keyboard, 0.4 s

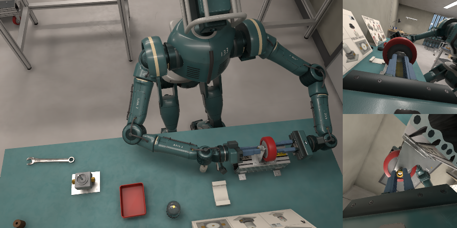R 358 1038 396, 99 0 12, -8 75 66, 16. L 449 1037 407, -99 -3 -13, -13 2 99, 17. Base. Camera 1204, 2 88 47, 100 -2 0

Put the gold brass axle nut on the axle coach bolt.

R> d3 x3
